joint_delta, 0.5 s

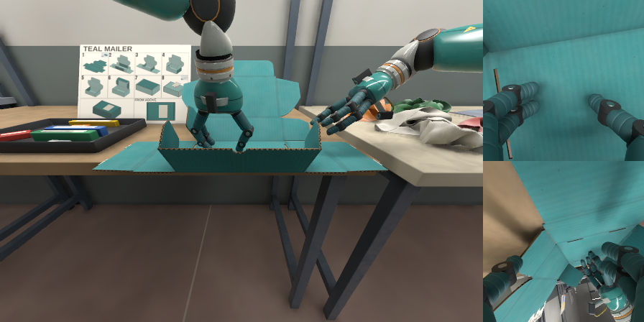R joints 71 59 -36 68 -63 79 25, 589 -203 858, -1 77 -64, -98 12 16, 88, tips 0 -55 146, 12 50 147, -12 50 147. L joints 112 45 -91 102 -106 70 -16, 535 41 821, 30 -1 -95, -20 -98 -5, 54, tips 0 36 145, 12 -35 146, -12 -34 146. Torso joints 407. Base. Head 0 28. Camera 189 0 963, 88 0 -47, 0 -100 0

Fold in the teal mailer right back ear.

R448537503673485418598534t500484500i500514500m500515500 L490493491491491494501509t500509501i500500500m500499502 T499 B500500499
